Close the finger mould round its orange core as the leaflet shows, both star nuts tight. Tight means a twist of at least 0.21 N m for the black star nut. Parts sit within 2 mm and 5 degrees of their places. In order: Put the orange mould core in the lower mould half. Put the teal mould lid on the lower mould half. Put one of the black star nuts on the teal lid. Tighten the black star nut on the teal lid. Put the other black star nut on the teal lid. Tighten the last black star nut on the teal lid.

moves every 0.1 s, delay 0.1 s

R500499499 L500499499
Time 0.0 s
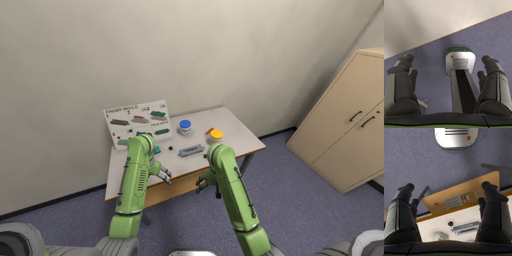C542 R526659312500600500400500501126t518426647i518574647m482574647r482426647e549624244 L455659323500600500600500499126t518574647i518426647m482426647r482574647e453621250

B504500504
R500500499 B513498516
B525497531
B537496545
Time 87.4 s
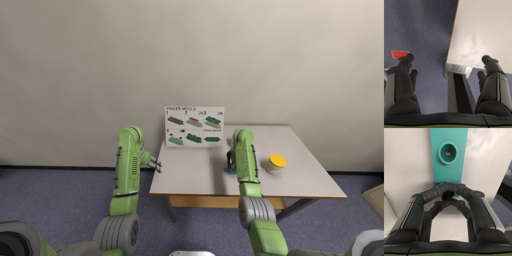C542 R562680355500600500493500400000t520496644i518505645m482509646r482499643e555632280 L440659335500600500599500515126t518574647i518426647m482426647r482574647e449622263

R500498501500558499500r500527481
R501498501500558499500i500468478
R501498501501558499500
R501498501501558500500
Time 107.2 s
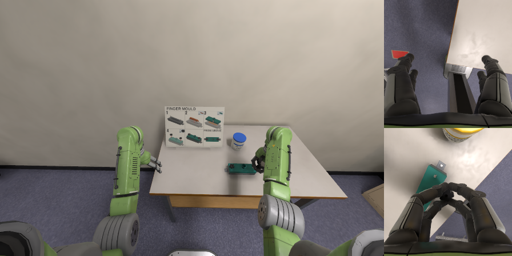C542 R594667345500600499561499421000t519495645i518507646m482505646r482494647e566618275 L440659335500600500599500515126t518574647i518426647m482426647r482574647e449622263

R498513505501461500500r500517491
R499513501500470500500
R500508499501482500500
R499504499501492500500
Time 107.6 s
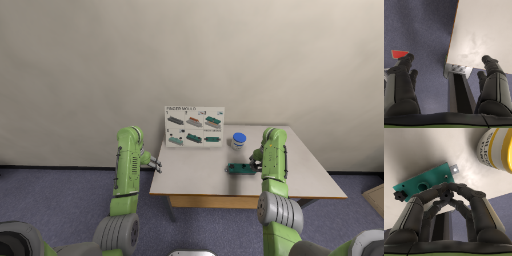C542 R594673348500600499595500468000t519495645i518507646m482506646r482494647e566618276 L440659335500600500599500515126t518574647i518426647m482426647r482574647e449622263

R500501499t499506497i501490495m501488495r501515492
Rt499505498i501492497m501491497r501511495
hold
Rm501490495r501512494
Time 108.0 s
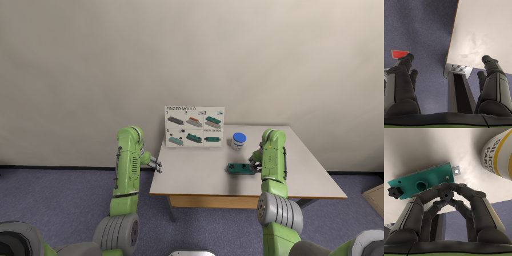C542 R594674348500600500597500475000t519495645i518508646m482506646r482494646e566618276 L440659335500600500599500515126t518574647i518426647m482426647r482574647e449622263

Ri501491496m501490495r501512494
hold
hold
hold
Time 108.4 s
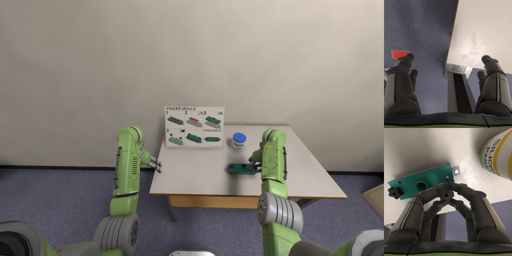C542 R594674348500600500597500474000t519494646i518508646m482506646r482495646e566618276 L440659335500600500599500515126t518574647i518426647m482426647r482574647e449622263

hold
R502501505
R504502511
R505502513
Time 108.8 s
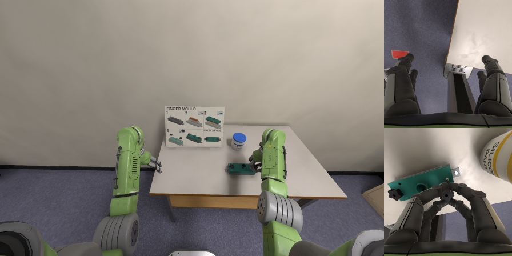C542 R594674350500600500597500474000t519494646i518508646m482506646r482495646e566618277 L440659335500600500599500515126t518574647i518426647m482426647r482574647e449622263

R504503511t499506497i501489496m501488495r501513494
R502503507i501490496m501489495r501513494
R501502502t499505497i501491496m501490495r501511494
R500501499i501491496m501490495r501512494
